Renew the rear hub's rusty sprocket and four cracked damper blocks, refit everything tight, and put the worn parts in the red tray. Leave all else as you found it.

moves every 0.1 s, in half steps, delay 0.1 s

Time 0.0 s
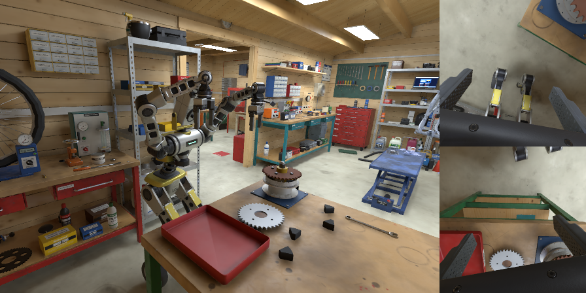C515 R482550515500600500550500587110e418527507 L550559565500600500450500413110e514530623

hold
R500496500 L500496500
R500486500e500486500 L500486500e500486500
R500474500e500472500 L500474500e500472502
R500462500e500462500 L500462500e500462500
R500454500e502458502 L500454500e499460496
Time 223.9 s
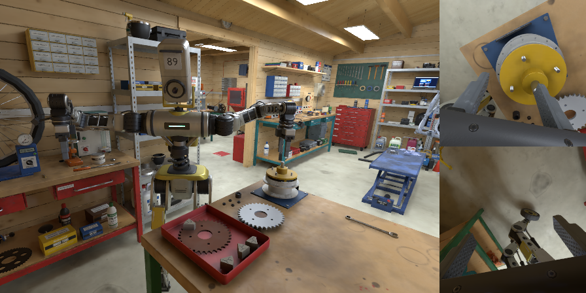C515 R341577478500600499446500584110e321552540 L578580518500600500513500401066e556536586

B500500566
R502500500 B500500571
L500500502 B500500576
B500500579
R500500498 B500500581
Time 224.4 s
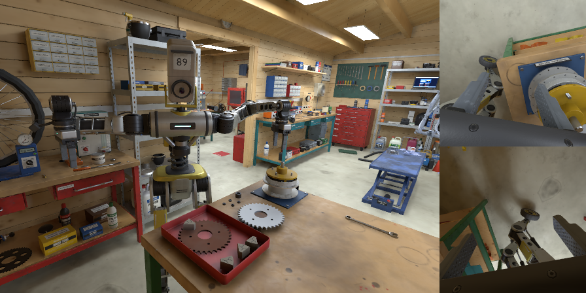C515 R361577453500600500427500568110e325552508 L580580552500600500537500407066e541536612

B500500581
B500500581
B500500580
B500500578
B500500574
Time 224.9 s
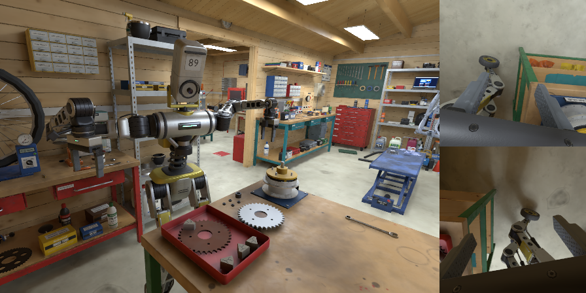C515 R389577432500600499411500545110e342552472 L573580587500600499561500421066e516536636

B500500569
B500500563
B500500557
R498500502 L500500498 B500500549
B500500541
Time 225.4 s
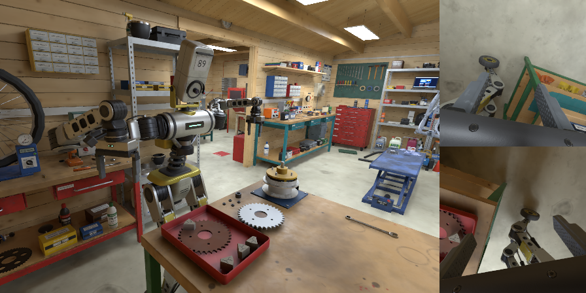C515 R423577420500600499402500519110e363552448 L556580620500600499581500441066e491536650

B500500532
B500500523
B500500514
R498500500 L502500498
hold
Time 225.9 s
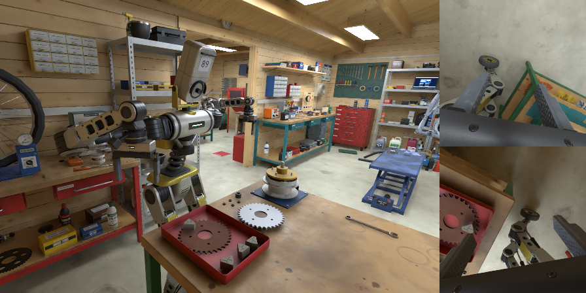C515 R436577418500600499400500508110e374552439 L547580631500600499587500450066e479536654

hold
hold
R544516506500506500500 L502502464500482500505
R590532510500512500500 L504504425500462500512
R614542511500514500500 L513508392500446500500
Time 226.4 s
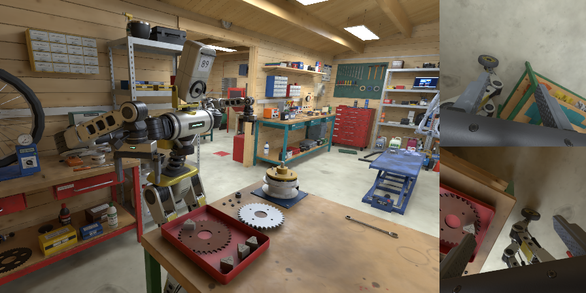C515 R439578418500600499400501510110e375552437 L547580628500600499589500455069e481536654

R616544513500514500500 L520508373500436500507
R617544516500514500500 L523508366500430500500
R620544514500514498500 L526508364500430500507
R616542513500514498500 L519510367498432500500
R610540512500514500500 L511508374498434500508e654554450
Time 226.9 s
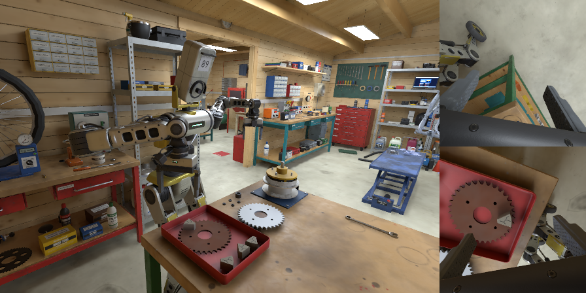C515 R470590421500600499403500522110e399547422 L552582595500600501599500511092e508532652

R598536511500512500500 L502506388498442500500
R584532510500510498500 L495506403498450502500
R576526509498510498500 L491506412498454500507e608606407
R584530508498512498500 L489506399498448500500e598576388
R602538510500514498500 L490506377500438500503e593534373
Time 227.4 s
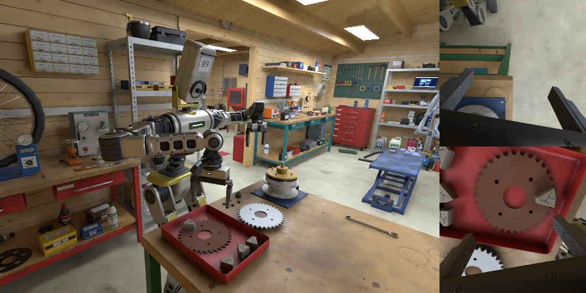C515 R495599424499600500406500533110e424549416 L552584566500600500581500558107e545555633

R614544513500514500500 L495508364500432500500e580496362
R618542514500514500500 L502508361500430500500e561476370
R604540513498512498500 L504510362500430502500e545456381
R582538510498510498500 L506510362500430502500e530444382
R550526505 L506508362498430500500
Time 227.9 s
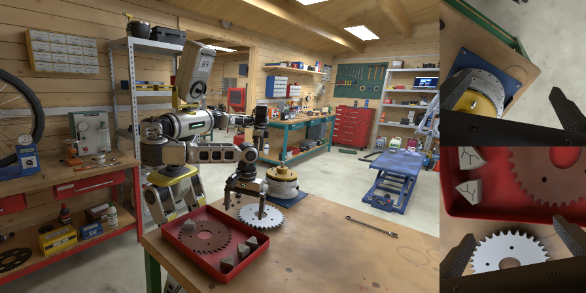C515 R524610427499600500410500544110e452553420 L551586531499600500533500594110e564554598

R520512500500502500500e519504508 L506508362498430500500e505472376
R504502499e502510502 L506510360498428500500
Re500504500 L506510360498428500500
L506516360496430499500
L507524364496428499500
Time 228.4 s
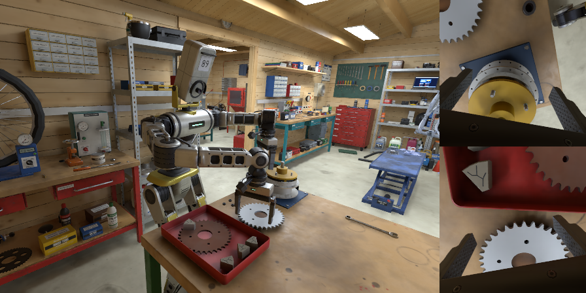C515 R531613428500600500412500547110e459555423 L552588494500600501469499595110e563546564

L506552391498426500500
L504594435498426502500
L504608472496436501500
L504592493496454501500
L500558498498474500500
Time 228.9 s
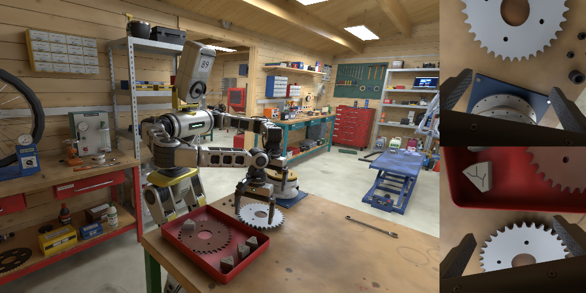C515 R530613428500600500412500547110e459555423 L553605471500600500418500557110e555553543

hold
L500506500
hold
hold
R490514506500514498500 L510516494500512502500
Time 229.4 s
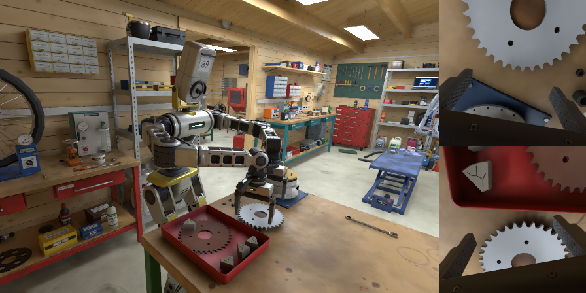C515 R530613428500600500412500547110e459555423 L553613470500600500412500547110e554557543

R476536515500534498500 L522540484500532502500
R478554518500534500500 L519556480500534500500
R495558515 L504560482
R509544516500504500500 L493544486
R513520515 L489520485
